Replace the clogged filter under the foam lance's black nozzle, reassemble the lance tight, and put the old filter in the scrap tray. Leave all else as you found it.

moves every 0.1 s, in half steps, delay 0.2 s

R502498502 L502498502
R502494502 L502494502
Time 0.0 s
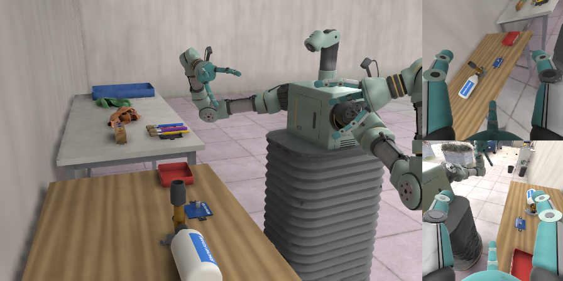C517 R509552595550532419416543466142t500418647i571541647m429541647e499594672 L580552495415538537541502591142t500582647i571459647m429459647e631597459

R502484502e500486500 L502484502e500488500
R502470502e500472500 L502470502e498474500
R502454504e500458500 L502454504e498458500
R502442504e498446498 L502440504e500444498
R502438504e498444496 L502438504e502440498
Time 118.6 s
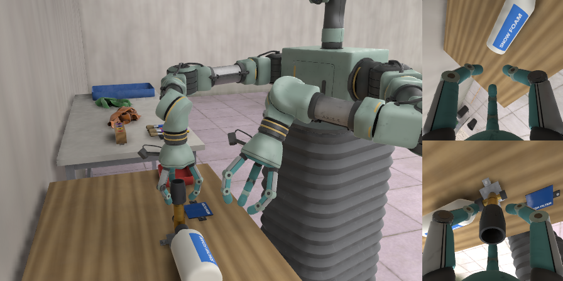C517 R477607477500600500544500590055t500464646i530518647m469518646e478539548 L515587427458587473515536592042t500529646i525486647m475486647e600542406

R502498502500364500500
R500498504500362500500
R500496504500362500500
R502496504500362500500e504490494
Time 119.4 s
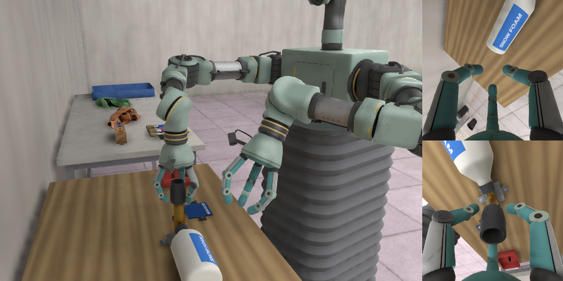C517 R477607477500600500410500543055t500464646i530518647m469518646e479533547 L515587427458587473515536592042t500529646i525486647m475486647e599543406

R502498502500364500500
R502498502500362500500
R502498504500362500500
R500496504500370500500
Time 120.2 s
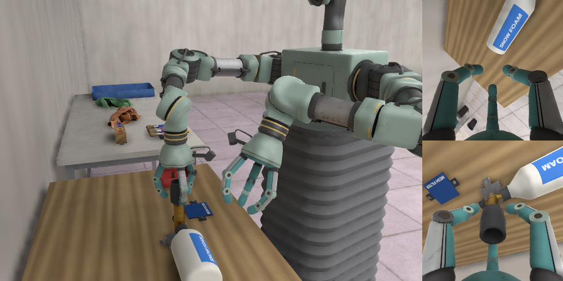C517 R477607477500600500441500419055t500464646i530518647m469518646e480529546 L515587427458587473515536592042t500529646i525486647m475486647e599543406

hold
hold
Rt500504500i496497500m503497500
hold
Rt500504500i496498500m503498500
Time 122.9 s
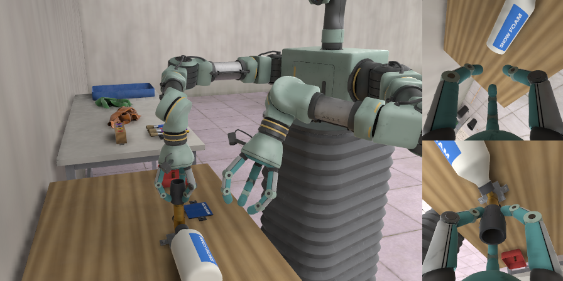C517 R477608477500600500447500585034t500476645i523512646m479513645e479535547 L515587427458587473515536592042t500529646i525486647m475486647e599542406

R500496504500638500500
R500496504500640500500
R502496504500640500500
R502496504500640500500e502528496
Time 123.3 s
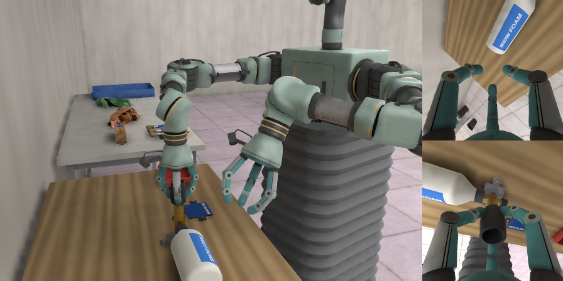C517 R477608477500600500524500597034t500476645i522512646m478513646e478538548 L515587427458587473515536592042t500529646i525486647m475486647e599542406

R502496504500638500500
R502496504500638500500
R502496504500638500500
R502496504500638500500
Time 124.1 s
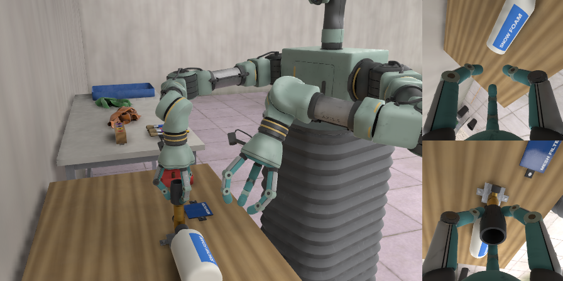C517 R477608477500600500599500483034t500476645i522512646m478513646e478546548 L515587427458587473515536592042t500529646i525486647m475486647e599542406

R502496502498638500500
R502496502498640500500
R502496502500638500500
R502496502500638500500
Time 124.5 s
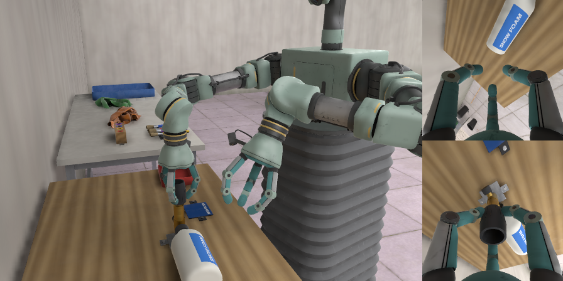C517 R477608477500600500548500412034t500476645i522512646m479513646e479551548 L515587427458587473515536592042t500529646i525486647m475486647e599543406

R502496502500638500500
R502496502500630500500
R502496502500616500500
R500496502500602500500e518544487
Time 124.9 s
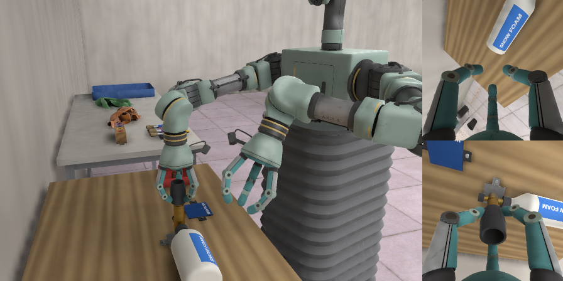C517 R477608477500600500481500402034t500476645i522512646m478513646e480556548 L515587427458587473515536592042t500529646i525486647m475486647e599543406

R500496502500580502500
R500496502500550502500
hold
hold
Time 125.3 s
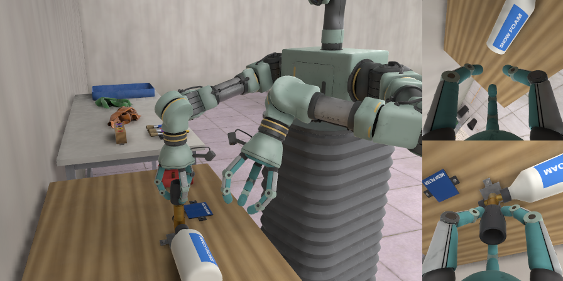C517 R477608477500600500435500424034t500476645i522512646m478513646e483562546 L515587427458587473515536592042t500529646i525486647m475486647e599543406

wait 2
R500496502500498500500t500518492i475488487m523486487
R500496502500496500500t500499500i499500500m501500500
R500496502500492500500t500499500i501501500m499501500
R502496504500482500500t500498500i502501500m498501500
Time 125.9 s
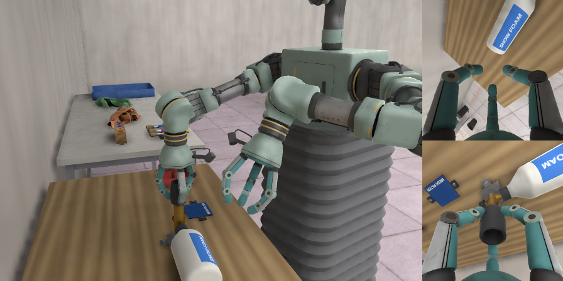C517 R477608477500600500434500425034t500475645i522512646m478513646e483563546 L515587427458587473515536592042t500529646i525486647m475486647e599543406

R502498504500446500500t500498500i502502500m498502500
R502498504498408500500t500493500i506504500m494504500e490472502
R500498504498378500500t500492500i507504500m493505500e484452506
R500496504498366500500i505503500m495503500
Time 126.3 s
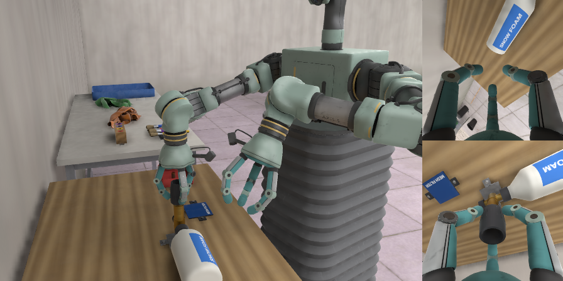C517 R477608477500600500448500415042t500471646i525514646m475514646e482561547 L515587427458587473515536592042t500529646i525486647m475486647e599543406

R500496504500364500500t500498500
R502496504500362500500
R502496504500364500500
R502498502500362500500
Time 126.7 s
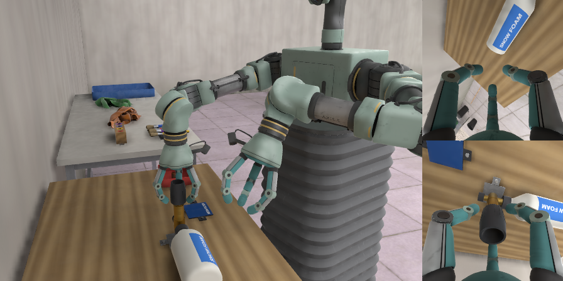C517 R477608477500600500521500402055t500464646i531518646m469518646e479553548 L515587427458587473515536592042t500529646i525486647m475486647e599543406

R502498502500362500500
R500498502500362500500
R500496504500364500500
R500496504500364500500
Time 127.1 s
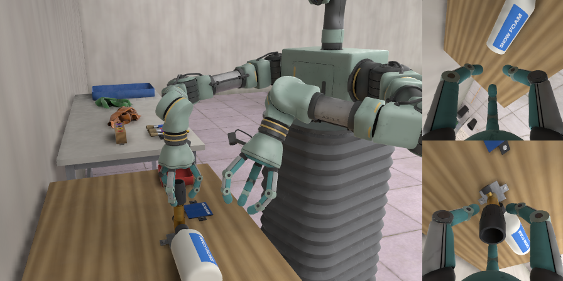C517 R477608477500600500585500447055t500465646i531518646m469518646e479548548 L515587427458587473515536592042t500529646i525486647m475486647e599543406

R502496504500362500500e500480498
R502498504500362498500
R502498504500362498500
R500496502500362500500
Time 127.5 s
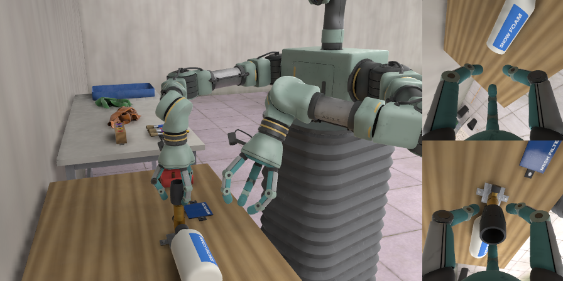C517 R477607477500600500597500523055t500465646i531518646m469518646e478543548 L515587427458587473515536592042t500529646i525486647m475486647e599543406

R500494502498362500500
R502498504498362500500
R502498504500364500500
R502498504500364500500
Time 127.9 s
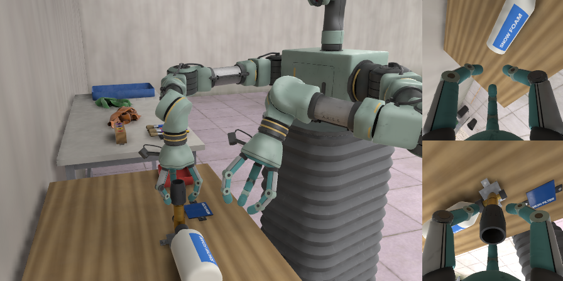C517 R477608477500600500552500586055t500465646i531518646m469518646e478539548 L515587427458587473515536592042t500529646i525486647m475486647e599543406

R502496502500362500500
R500496504500362500500
R500498504500362500500
R502496504500362500500
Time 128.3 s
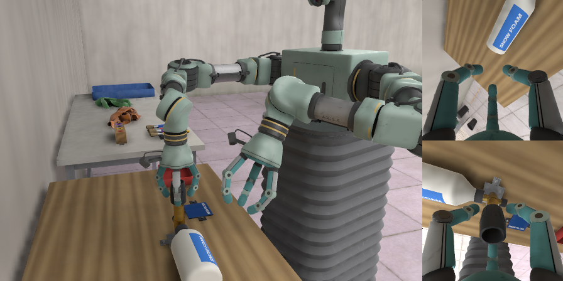C517 R477608477500600500466500594055t500465646i531518646m469518646e479535547 L515587427458587473515536592042t500529646i525486647m475486647e599543406

R502498502500362498500
R502498504500362498500
R500498502498364498500e502500494
R502498504498364500500
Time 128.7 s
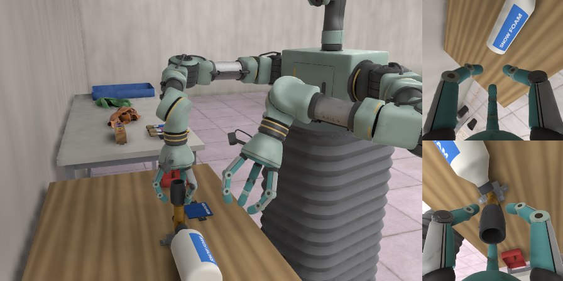C517 R477608477500600500413500550055t500465646i531518646m469518646e479532546 L515587427458587473515536592042t500529646i525486647m475486647e599543406

R502498504498362500500
R502498504500362500500
R502496504500362500500
R502496502500370500500
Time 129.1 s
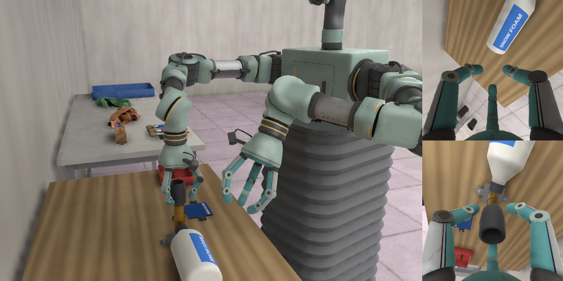C517 R477608477500600500404500473055t500465646i531518646m469518646e479531546 L515587427458587473515536592042t500529646i525486647m475486647e599542406

R500496502500406500500
hold
R500498504500482500500
hold
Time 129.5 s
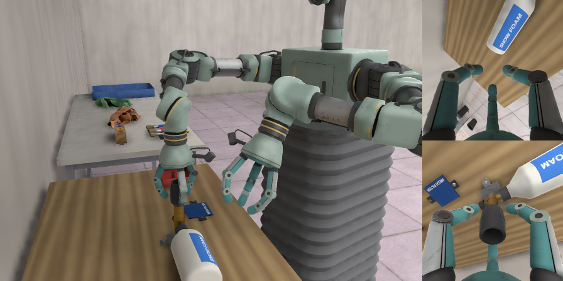C517 R477608477500600500442500419055t500465646i531518646m469518646e480529545 L515587427458587473515536592042t500529646i525486647m475486647e599543406

hold
hold
Rt500504500i496498500m504498500
hold
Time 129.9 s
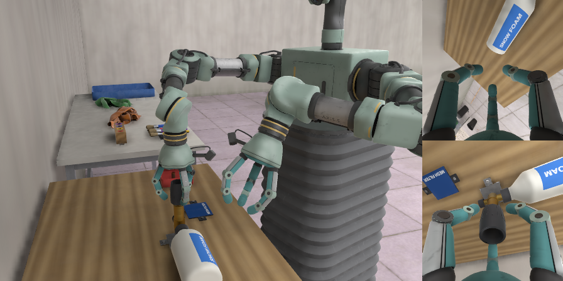C517 R477608477500600500445500417055t500465646i531518646m469518646e480529545 L515587427458587473515536592042t500529646i525486647m475486647e599542406

Ri496498500m504498500
Rt500503500i496498500m504498500
Rt500503500i496498500m504497500
Rt500503500i496498500
Rt500503500i496498500m504497500
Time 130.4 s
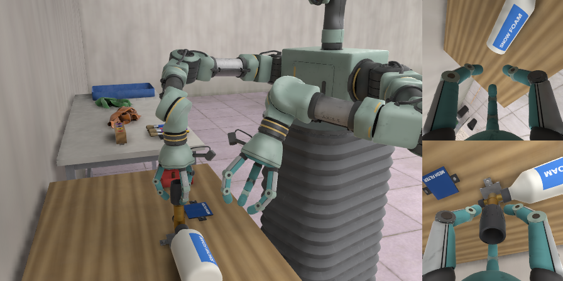C517 R477608477500600500445500417043t500470646i525515646m475515646e480529545 L515587427458587473515536592042t500529646i525486647m475486647e599542406

Rt500503501i501500500m501499500
Rt500499501i499500500
Rt500513495i482490492m518490492
Rt500526487i467481479m533481479
Ri467481479
R502496504500524500500
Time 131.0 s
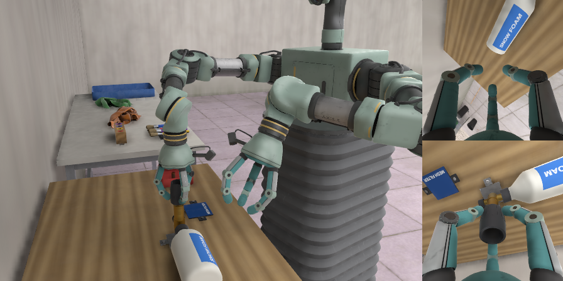C517 R477608477500600500445500417036t500474646i523513646m478513646e480529545 L515587427458587473515536592042t500529646i525486647m475486647e599542406

R502496504500568500500t500525487
R502496504500610500500
R502496504500634500500i467482478m531481478
R502496502500640502500
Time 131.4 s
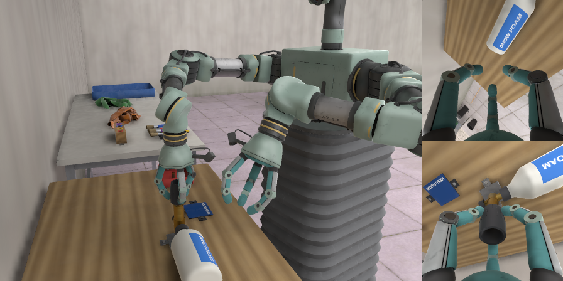C517 R477608477500600500417501444035t500474645i523512646m479513646e480530546 L515587427458587473515536592042t500529646i525486647m475486647e599542406

R502496502500642500500t500526486i465481476m532480477
R502496502500642502500t500527486i464481476m533479477e498526502
R502496502500642500500t500529484i462480473m535478474
R502496502500642500500t500530482i460479470m537477471
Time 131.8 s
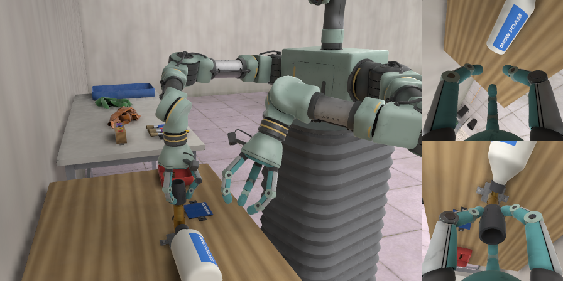C517 R477608477500600500401500512035t500474645i523512646m479513645e479532546 L515587427458587473515536592042t500529646i525486647m475486647e599542406

R500496502500642500500t500531482i460479469m537477470
R500496502500642502500t500532480i458478466m539476467
R500496502500642502500
R500496504500642500500t500532481i459478467
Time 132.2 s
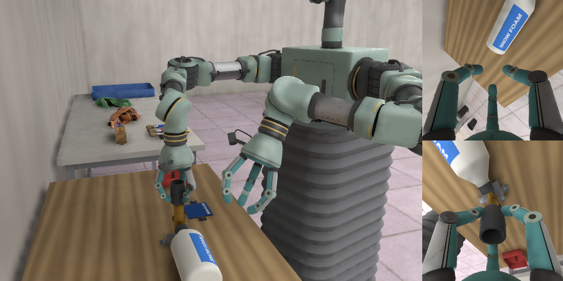C517 R477608477500600500441500581034t500475645i522512646m479513645e479536547 L515587427458587473515536592042t500529646i525486647m475486647e600542406

R500496504500642500500m539475467
R500496504500642500500
R500496504500644500500
R500496504500644500500
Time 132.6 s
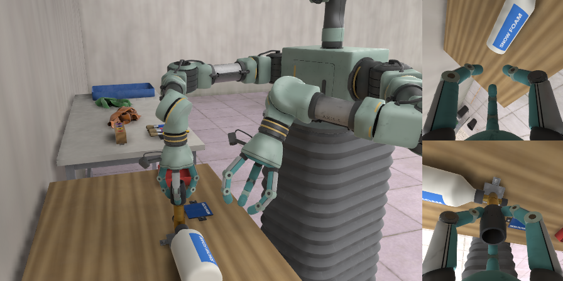C517 R477608477500600500519500598034t500475645i522513646m479513645e478539547 L515587427458587473515536592042t500529646i525486647m475486647e600542406

R500496504500642500500
R502496504500642500500
R502496504500642502500
R502496504500642502500
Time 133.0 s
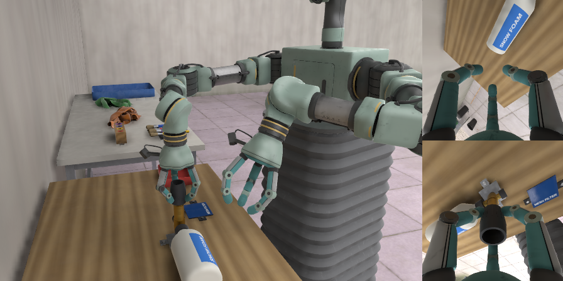C517 R477608477501600500585499553034t500475645i522513646m479513645e478542548 L515587427458587473515536592042t500529646i525486647m475486647e600542406

R502496504500642500500e504534496
R502496504500642500500
R502496504500642500500
R502494504500642500500
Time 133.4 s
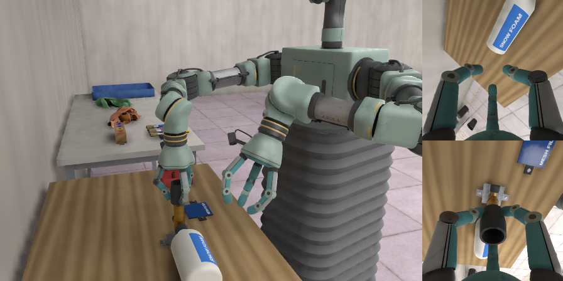C517 R477608477500600500593500464034t500475645i522513646m479513645e479547548 L515587427458587473515536592042t500529646i525486647m475486647e599542406

R502496504500642500500
R502496504500642500500
R502496504500642500500i458478466
R502496504500624500500
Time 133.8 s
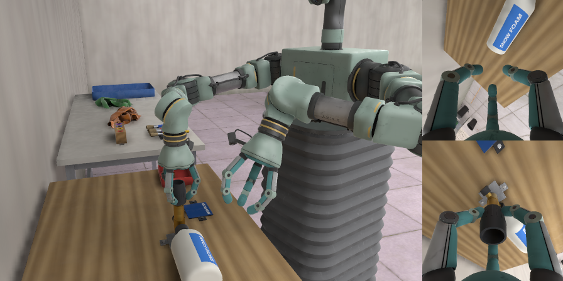C517 R477608477501600500547500412034t500475645i522513646m479513645e479552548 L515587427458587473515536592042t500529646i525486647m475486647e599542406

R502496502500590500500
R502494502500560500500
R502494502500542500500
R504494502500536500500i456480466m537473468
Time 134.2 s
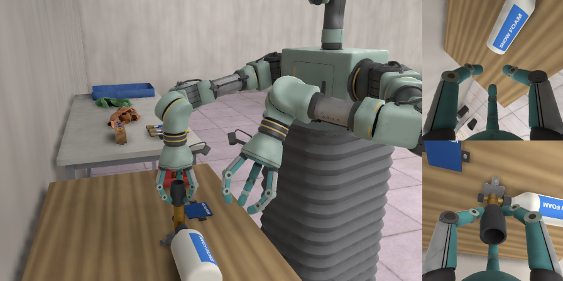C517 R477608477500600500490500401034t500475645i523511646m480514645e480555548 L515587427458587473515536592042t500529646i525486647m475486647e599542406

R504494502500534500500
R504494502500534500500
R504494502500536500500
R504494502500532500500i455482466m535472468
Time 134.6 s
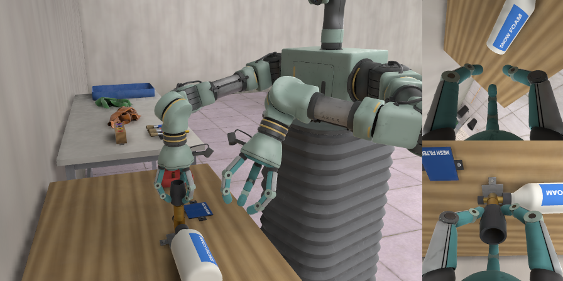C517 R477608477500600500470500405034t500475645i524511646m481515645e480557548 L515587427458587473515536592042t500529646i525486647m475486647e600542406

R504494502500526500500
R504494502500518500500
R504494502500514500500i455484466m535470468
R504494502500512500500
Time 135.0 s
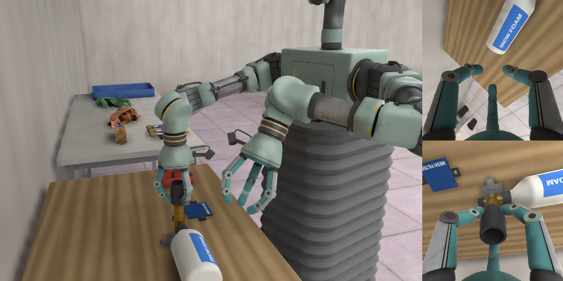C517 R477608477500600500456500410034t500475645i524510646m481515645e481558548 L515587427458587473515536592042t500529646i525486647m475486647e600542406

R502494502500512500500
R502494502500514500500i454485466m534469468
R502494502500514500500
R504494502500514500500t501531481i453487465m532467468
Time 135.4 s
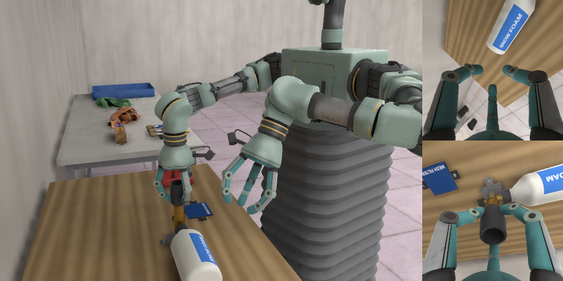C517 R477608477500600500451500413034t500475645i524509645m482516645e481558548 L515587427458587473515536592042t500529646i525486647m475486647e600542406

R504494502500514500500e506510490
R502494502500516500500
R502496504500498500500t501531481i452489465m531465467e502500496
Re500492496
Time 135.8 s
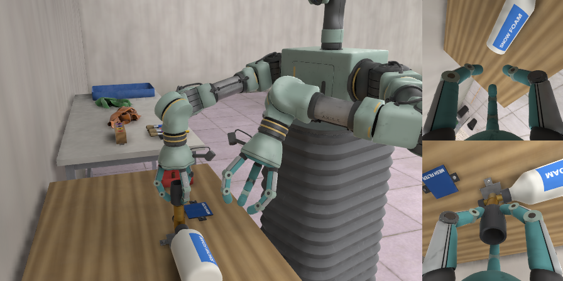C517 R477608477501600500445500416034t500476644i524508645m482517645e481559547 L515587427458587473515536592042t500529646i525486647m475486647e600543406

hold
Rt501531482i452490465m531464467
hold
Rt501524487i459489473m529470474
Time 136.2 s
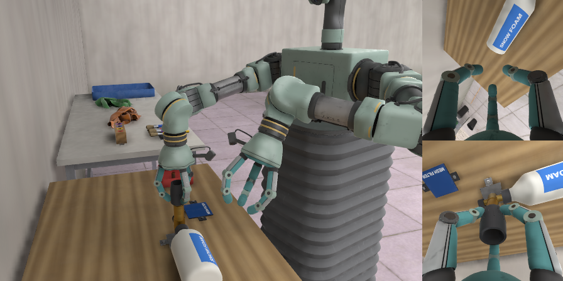C517 R477608477500600500449500414034t500476644i524509645m481516645e481558548 L515587427458587473515536592042t500529646i525486647m475486647e600542406

Rt500509497i486496495m511490495
R502496504500506500500t500499500i501500500m499500500
Rt500498500i501501500m498501500
R502498502t500497500i501502500m497500500
Rt500496500i502503500m497500500
Rt500487501i510510500m486504500
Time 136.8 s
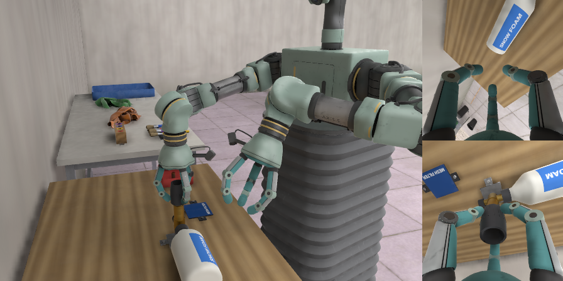C517 R477608478500600500447500415039t500473645i527510646m480519646e481558548 L515587427458587473515536592042t500529646i525486647m475486647e599542406

Rt500487501i511510500m485504500
R500494504t500489501
R502472504m494501501
R502446504
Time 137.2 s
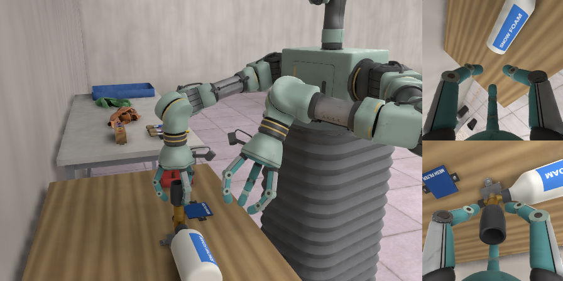C517 R477608477500600500447500415065t500460646i536519646m466522646e481558547 L515587427458587473515536592042t500529646i525486647m475486647e599542406

R502418504i500501501
R500404506500498500500m499500500
R496412516498496502500
R489430530498496506500
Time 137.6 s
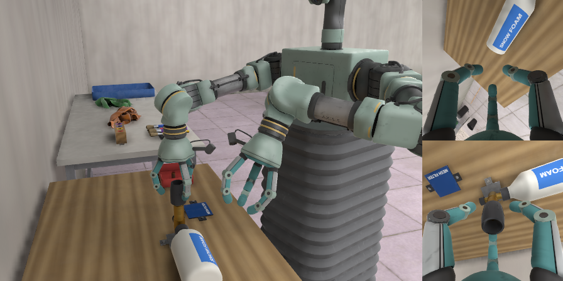C517 R477597477500600500447500415069t500458646i538521647m463522647e480551547 L515587427458587473515536592042t500529646i525486647m475486647e599542406

R476456555494492516500
R464474579489486524500
R453486601487480532500
R449492615485478536500
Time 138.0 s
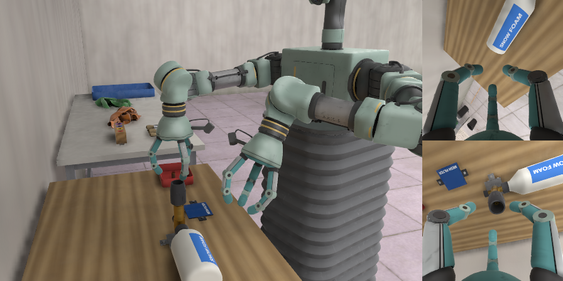C517 R474589482495600498450496414070t500458646i537521647m463522647e475545555 L515587427458587473515536592042t500529646i525486647m475486647e599542406

R447494623485478538500
R447494623485478538500
R449494617485480536500
R453494609487480532500
